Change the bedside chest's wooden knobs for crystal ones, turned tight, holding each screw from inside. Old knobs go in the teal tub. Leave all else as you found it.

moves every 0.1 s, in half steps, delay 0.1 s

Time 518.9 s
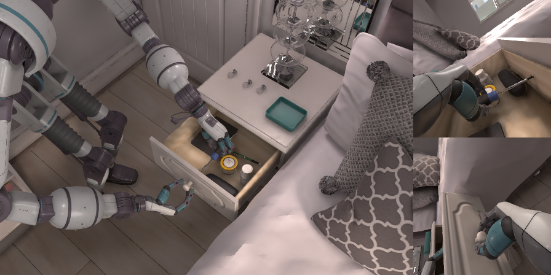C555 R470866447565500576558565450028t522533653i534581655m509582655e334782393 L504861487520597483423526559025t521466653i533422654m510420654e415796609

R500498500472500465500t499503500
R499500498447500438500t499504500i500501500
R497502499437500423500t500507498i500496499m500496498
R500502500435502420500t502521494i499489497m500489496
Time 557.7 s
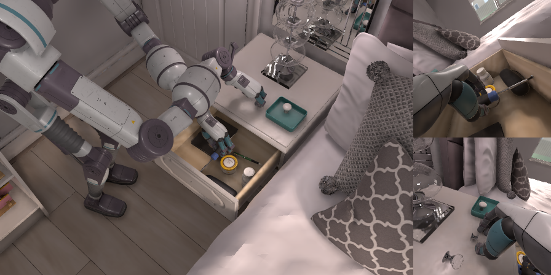C555 R539831529520595523576500435027t522534653i534580655m509581654e451766434 L504861487520597483423526558025t521466653i533423654m509420654e415796609

Rt500503500i500494500m500495500
Rt500503500i500494500m500495500
Rt500499500i500494499m500495500
Ri500499499m500495500
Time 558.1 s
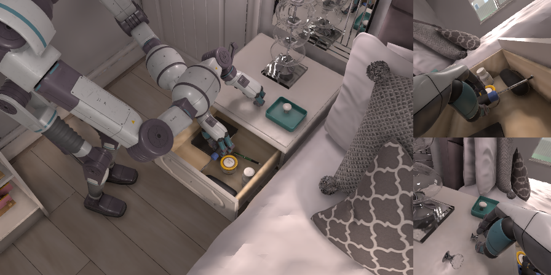C555 R539831529520595523576500435020t522535653i534574655m509576654e451766434 L504861487520597483423526558025t521466653i533423654m509420654e415796609

Rm500495500
Rt500505500i499498500m499500500 Lt505462485i497518494
Rt501513497i499493498m499497498
Rt501519495i498490497m499494496
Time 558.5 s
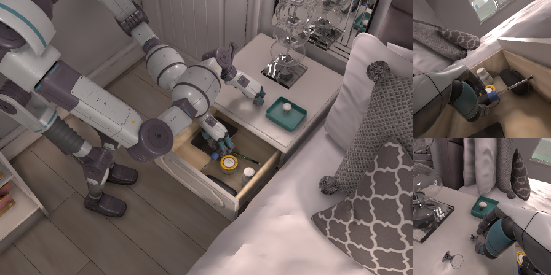C555 R539831529520595524576500435017t522536653i534573655m509573654e451766434 L504862487520597483423526558025t521466653i533422654m509420654e415796609

Rt502519495i498490497m500492497
Ri498489497
hold
R500504500m499493497
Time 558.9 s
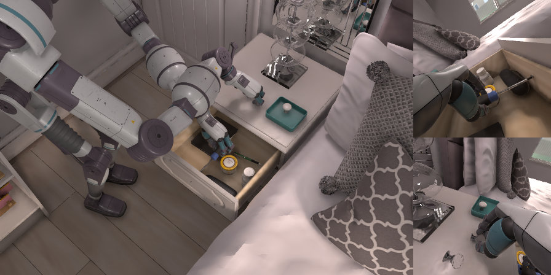C555 R539831529520595524576500435016t522536653i534572655m509573654e451766434 L504861487520597483423526558025t521466653i532422654m509420654e415796609

hold
hold
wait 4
R501470497
R499436489e512478480
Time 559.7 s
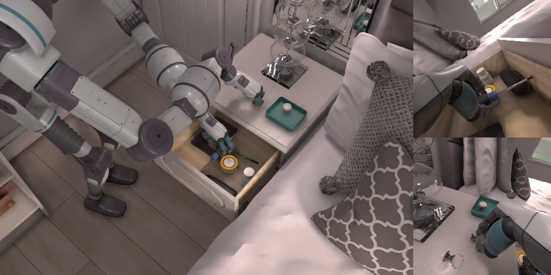C555 R539830529520595524576500435016t521536653i534571655m508573654e451766433 L504862487520597483423526558025t521466653i532422654m509420654e415796609

R499424462e508470452
R496438431502500499500e494474428
R494458407e480480410 L495500496
R491474397502500499500e470482405
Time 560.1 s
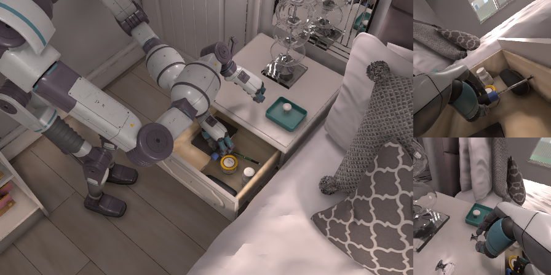C555 R538816517521595524576500435015t521536653i534571655m508573654e451760420 L504861487520597483423526558025t521466653i532422654m509420654e415796609

R482488393502498499500e459486401 L496500497
R471492397501498497500e451486404
R456498403500500496500e442490408
R445504409500500496500e436492414
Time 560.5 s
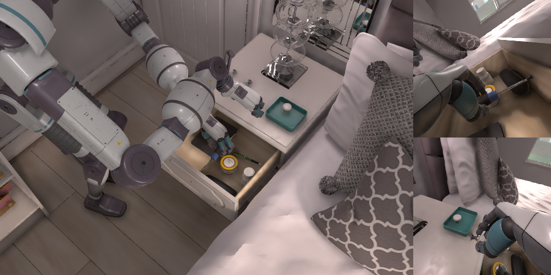C555 R534814497523594525576499436015t521536653i534571655m508573654e440758399 L504861487520597483423526558025t521466653i532422654m509420654e415796609

R433512416500500496500e429494418
R429514421499500494500e428492423
R426516424497500495500e423492428
R426516424497500495500e423488431
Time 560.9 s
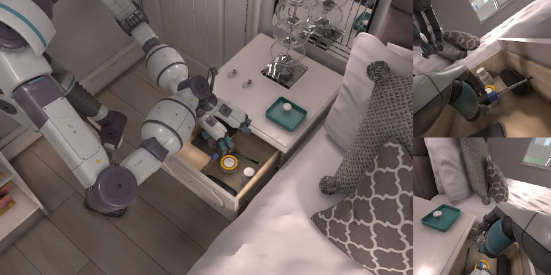C555 R519816480527593524576495436015t521536653i534571655m508573654e424756382 L504861487520597483423526558025t521466653i532422654m509420654e415796609

R426514424499500494500e419482433
R425516423498500497500e416480435
R426516424498500497500e416476439
R426516424499500494500e415472442
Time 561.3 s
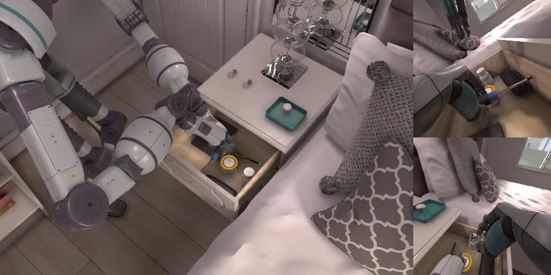C555 R501820461531592523576490436015t521536653i534571655m508573654e407752369 L504861487520597483423526558025t521466653i532422654m509420654e415796609

R426516424499500494500e412466444
R425516423497500495500e412464448
R424520425497500495500e413462455
R424530430496500493500e418468463
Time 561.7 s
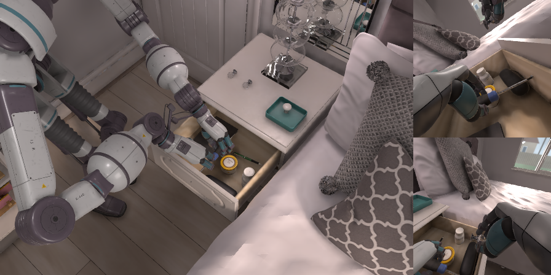C555 R485823445535591521575486436015t521536653i534571655m508573654e388744358 L504861487520597483423526558025t521466653i532422654m509420654e415796609

R430546445494502490500t501518495i497489496e431486479
R433568462490504487500e447514500
R447586486487504484500e470546521
R461598508487506484500e493570541 L498500497
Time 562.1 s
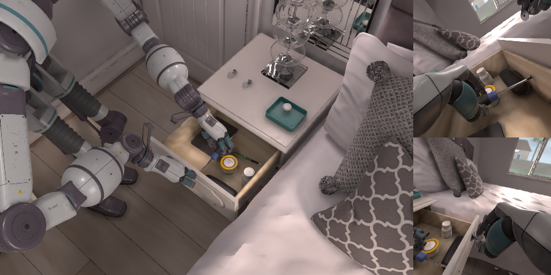C555 R472836437544589514573474436015t521536653i534571655m508573654e376746357 L504861487520597483423526558025t521466653i532422654m509420654e415796609

R473602522485508485500e505586554
R479600528485508485500e507588562
R487588530488506486500e512580562
R497568531490504490500t502515496i498491496m500495498e515564556
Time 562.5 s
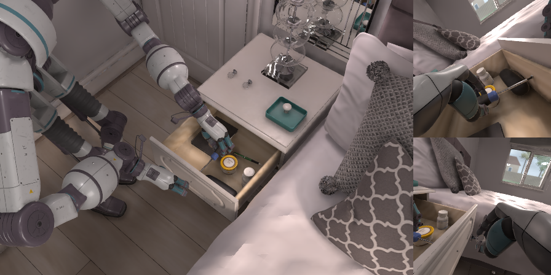C555 R468855441552585505567462436015t521536653i533571655m508573654e377764369 L504861487520597483423526558025t521466653i532422654m509420654e415796609

R509546529t502513497i498491497m500496499e517544543
R514528524497502499500t502515496i498491496m500495498e516528530
R511510512t502516496
Rt502517495i498489496m500494497
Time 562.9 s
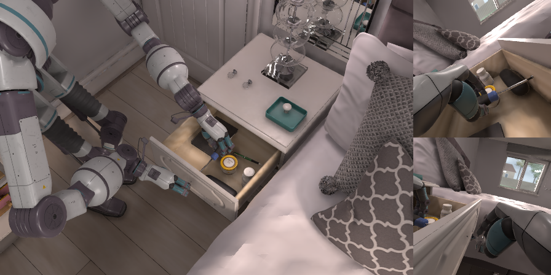C555 R470864446556583501564457436016t521536653i533571654m508573654e381770376 L504861487520597483423526558025t521466653i532422654m509420654e415796609

hold
hold
R500500500t502512497i498492497m500496499
R501500502502502499500
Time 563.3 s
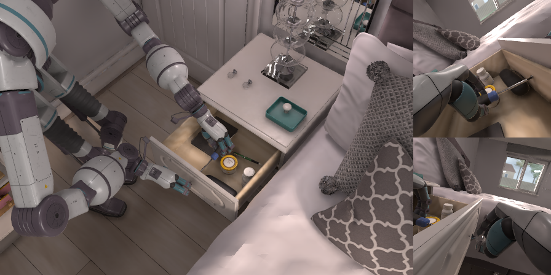C555 R470863446555583501564458436016t521536653i534571655m509573654e381770375 L504861487520597483423526558025t521466653i532422654m509420654e415796609

R502500503
R500500504502504499500
R501500506502504499500
R501500506502502499500
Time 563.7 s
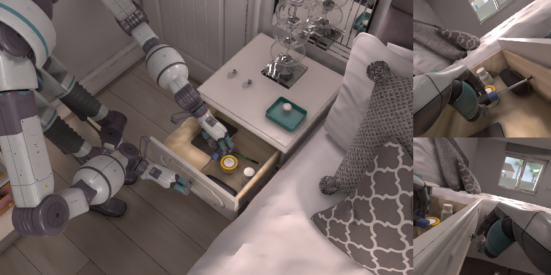C555 R470863447556583500563458434016t521536653i533572655m509573655e381772377 L504861487520597483423526558025t521466653i532422654m509420654e415796609

R503500505
R500500500i499491497
hold
Rt501512497
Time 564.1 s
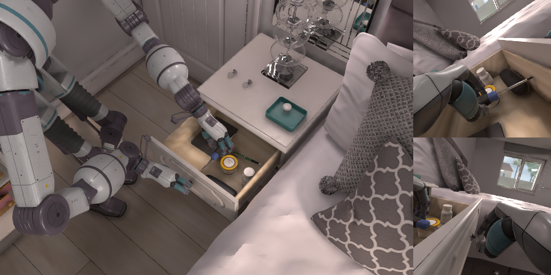C555 R470863447556583500562458434016t521536653i534572655m508573655e380772377 L504861487520597483423526558025t521466653i532422654m509420654e415796609

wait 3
R498500501
R497500504
Rm500496498
R500500500t501514496i498490496m500495497
Rt501516496i497489496m500493497
hold
hold
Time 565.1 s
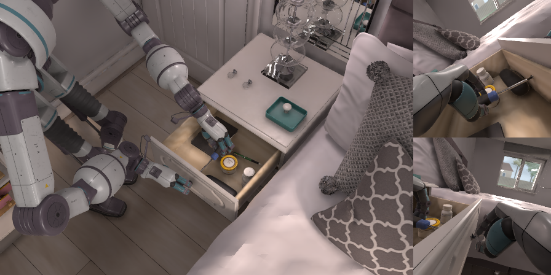C555 R470863447556583500562458434015t521537653i533571654m509573654e380772377 L504861487520597483423526558025t521466653i532422654m509420654e415796609

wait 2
R500500500501500502500m500494497
R503500498511500512500t501512497i498491497m500496498
R505498497520500523500
R506498494525500529500m500495498
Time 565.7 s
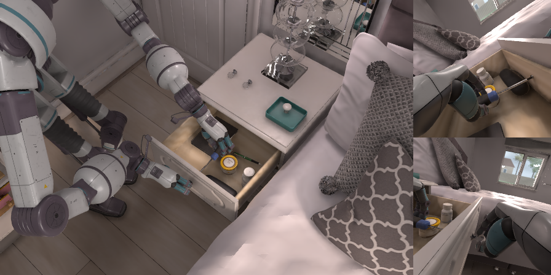C555 R470863447549587506565468431016t521537653i533572655m509574654e380769374 L504861487520597483423526558025t521466653i532422654m509420654e415796609

R506500494526500531500t502514496i498490496m500494498e511460466
R506500494526498531500t502516495i498489496m500493497
R507500496524498530500t502517495i498488496
R505500497525500529500
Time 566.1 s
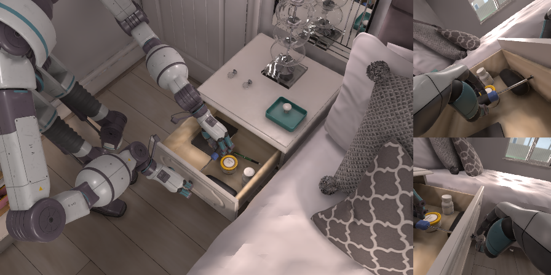C555 R471863447527593525569500428015t521538653i534571655m509574654e382761368 L504861487520597483423526558025t521466653i532422654m509420654e415796609

R505500497526500531500
R505502497526498531500e526460477
R505502497526498531500
R505502497526498531500
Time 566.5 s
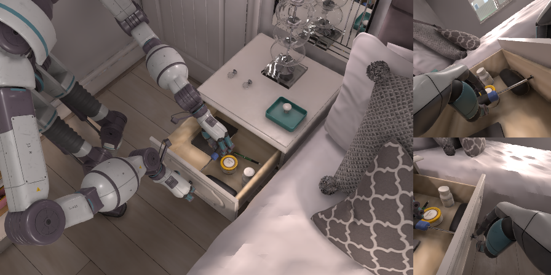C555 R471863446509591541567525430015t521538653i534572655m509574654e387753363 L504861487520597483423526558025t521466653i532422654m509420654e415796609

R503502498523498529500
R499502498514500517500
R496500497507500508500
hold
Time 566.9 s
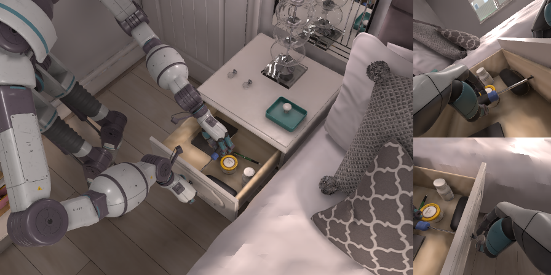C555 R472864446497586552562542434015t522538653i534572655m509574654e389749361 L504862487520597483423526558025t521466653i532422654m509420654e415796609

hold
hold
R493500499t501515496i497486495m500491497
R492500498
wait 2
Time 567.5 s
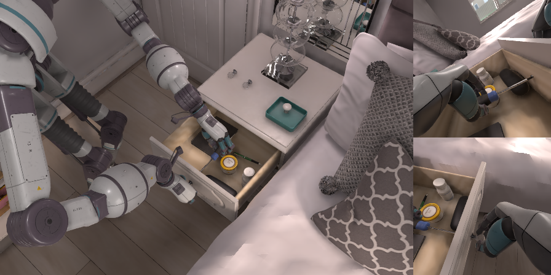C555 R472863446497585552562542434015t522539653i535573655m509575655e389749361 L504861487520597483423526558025t521466653i532422654m509420654e415796609

hold
R500500500500500500500
hold
R497498499
L495500496
R500500500
hold
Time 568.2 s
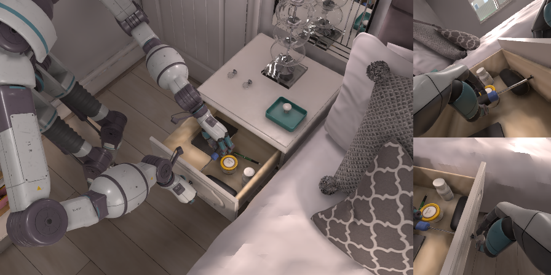C555 R472864445497585552562543434015t522538653i534572655m509574655e389749361 L504861487520597483423526558025t521466653i532422654m509420654e415796609

hold
hold
R500500500500500500500
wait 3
R496500500t500512497i497489496m500494497
R493500499498500501500t500505499i499496499m500498499
R492500498497500499500t500499500i500500499m499500500
R492502498498498497500i500500499m499500500 L496498497
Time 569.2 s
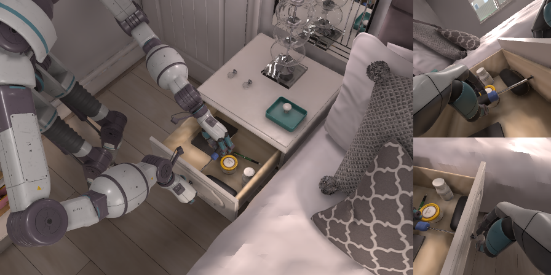C555 R471863445497586552562542434017t522537653i535574655m509576655e389749361 L504862487520597483423526558025t521466653i532422654m509420654e415796609

R492504498502498487500t500499500i499500500m500500499
R491504496507498476500t500498500i499499500
R491506496509498467500t500497500i499501500m501502500
R491506496512498464500t500494500i499506499m500508500
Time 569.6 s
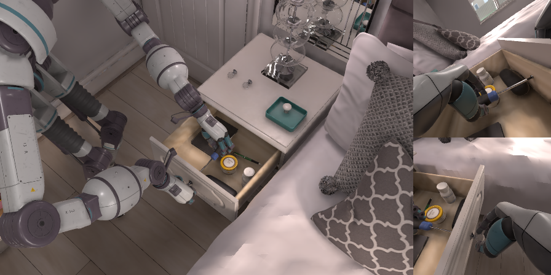C555 R471864446511582556570534437022t522535653i535577656m509577655e381750360 L504861487520597483423526558025t521466653i532422654m509420654e415796609

R491506496511500462500t500492500i500513499m500512500
R491506496511500462500t500490500i499516498m500513499e423530513
R493506499513500461500t500491500i499511499e420538521
R495506498513500461500t500495500i499504500m500504500
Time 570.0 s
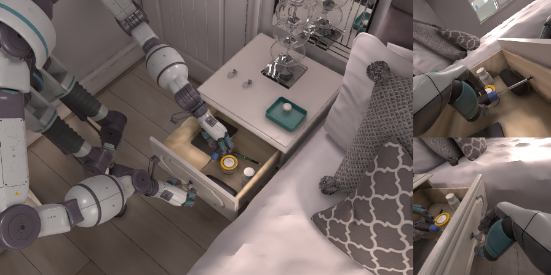C555 R470864446528573562577521440046t522525653i534592654m509591654e366756362 L504861487520597483423526558025t521466653i532422654m509420654e415796609

R492508498510500465500t500499500
R494506497509500470500t500501500
R496504500508500473500i500499500m500499500
R500502504508500477500e416558567
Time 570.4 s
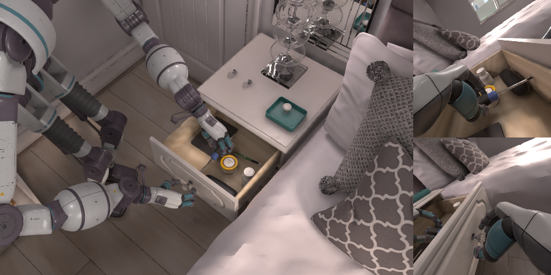C555 R470864446542561567581508442048t522524653i533592654m509592654e350766371 L504861487520597483423526558025t521466653i532422654m509420654e415796609

R500502504506500485500e415558577
R497502499503502489500e416554583
R508494507503500489500e416566608
R510494510505500488500
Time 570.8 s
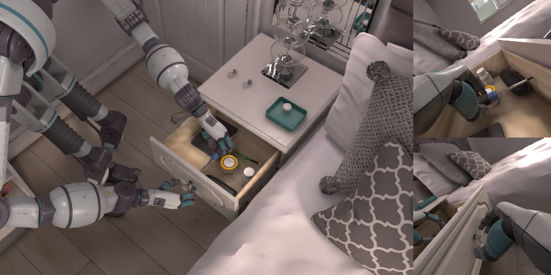C555 R471864447546555570582503443047t522524653i533591654m509591654e333778389 L504861487520597483423526558025t521466653i532422654m509420654e415796609

R493504492502502492500e410574667
R483514482500504496500e427558657
R490508490501504493500e458548642
R499504498501502490500e478540629
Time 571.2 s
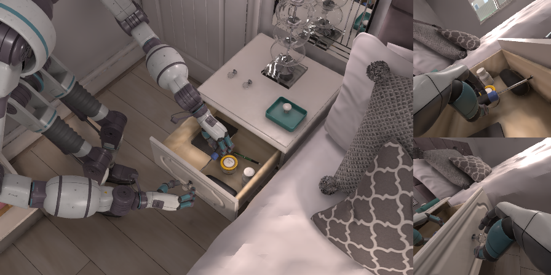C555 R469865446550551570582499442047t522524653i533591654m509591654e319791420 L504861487520596483423526558025t521466653i532422654m509420654e415796609

R497504499503500485500
R496506500508500477500e509538632
R496506500511500471500e525530607
R499506498511500466500e538526577 L498500497
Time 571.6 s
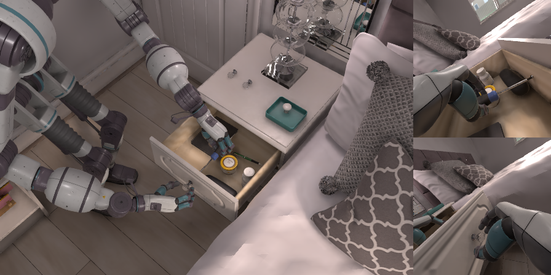C555 R469866446556540573581490443047t522524653i533591654m509591654e320798445 L504861487520597483423526558025t521466653i532422654m509420654e415796609

R500506500512500464500e545522548
R500508500511498462500e551520522
R500508500511498462500e556518501
R500508500514498463500e562516484
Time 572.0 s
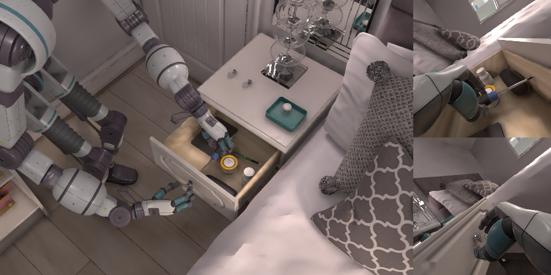C555 R469866446564514575575470441047t522524653i533591654m509591654e330802452 L504861487520597483423526558025t521466653i532422654m509420654e415796609

R505504497511498466500e563514474
R524496485508498477500
R532488480505498488500
R523480487502498495500e518502479
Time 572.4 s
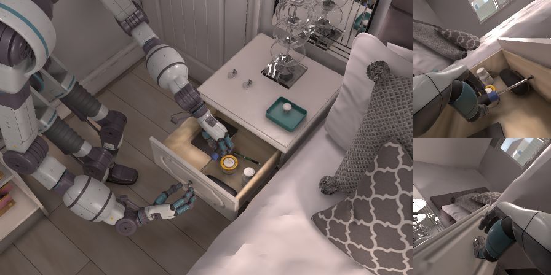C555 R472865444565501576571463440050t522522653i533591654m509591654e342805448 L504861487520597483423526558025t521466653i532422654m509420654e415796609

R509478495e493496479 L496500497
R511478496t500507499e490496478
R514482492t500510499e496496480
R518488488t499512499
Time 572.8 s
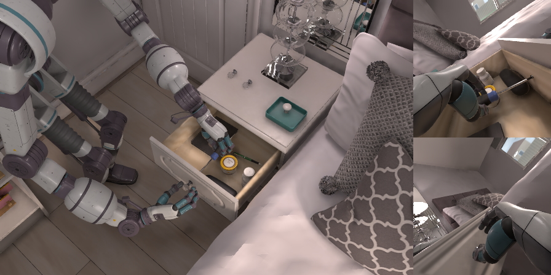C555 R474861442564501576571462441054t524517653i533591654m509591654e340804443 L504861487520597483423526558025t521466653i532422654m509420654e415796609

R520494487t497514499
R520504487t495514499
R518514488t492510499
R514520492t490503499
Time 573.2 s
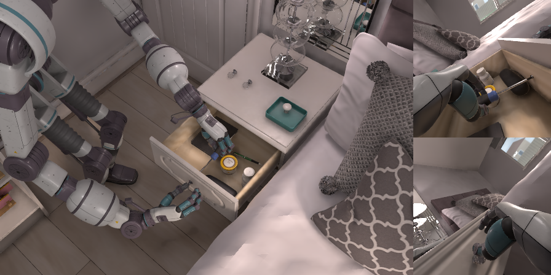C555 R477860439565500576571462440038t525533652i533591654m509591654e344804441 L504861487520597483423526558025t521466653i532422654m509420654e415796609

R507522496t492498500
R501524502t494494500
R495522507t497491501
R491518512t499490501
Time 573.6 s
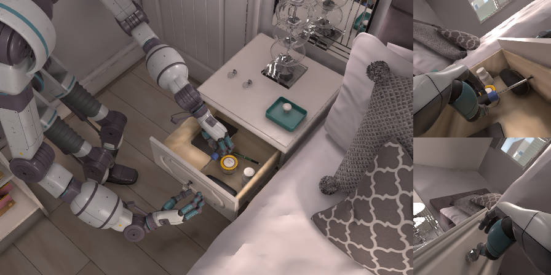C555 R478865439565500576570462440037t516534651i533591654m509591654e348805441 L504862487520597483423526558025t521466653i532422654m509420654e415796609

R485514515t501489502
R483506519t504488502
R483498519t506488502
R485490518t509490502
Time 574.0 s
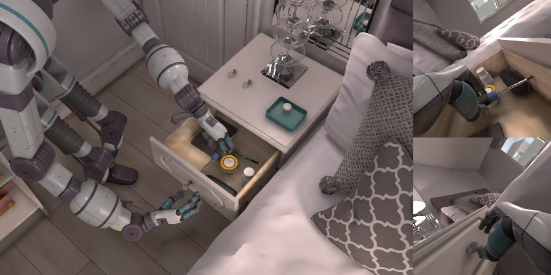C555 R475866441565501576570462440047t513524653i533591654m509591654e346805443 L504862487520597483423526558025t521466653i532422654m509420654e415796609

R490482515t511495501
R494478510t510500501
R497480504t508505500
R500488500t505507500
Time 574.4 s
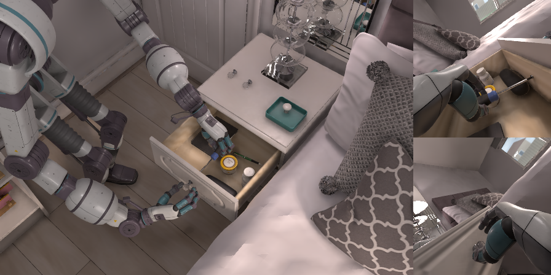C555 R473862443565501576571462441055t524516654i533591654m509591654e341804444 L504861487520597483423526558025t521466653i532422654m509420654e415796609

Rt502508499
Rt499508499
Rt498508499
R503500496t496508499
R505492493t495508499
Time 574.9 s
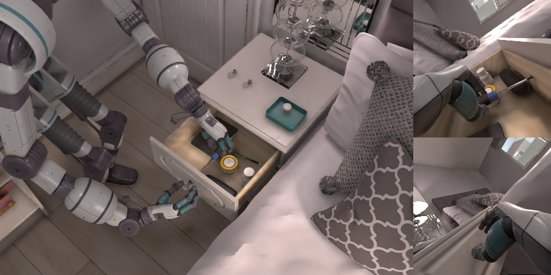C555 R473862444565501576571462440050t526521654i533591654m509591654e340804444 L504861487520597483423526558025t521466653i532422654m509420654e415796609

R510488490t495509499
R516490484t494510499
R518496483t493510499 L497500495
R518506483t491509499
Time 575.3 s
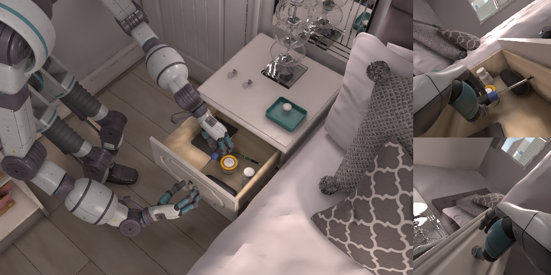C555 R476859441565500576571463440042t526529653i533591654m509591654e341804442 L504861487520597483423526558025t521466653i532422654m509420654e415796609

R516514487t491504499
R512520489t490500499 L496500497
R506524494t492495500
R498524501t494492501
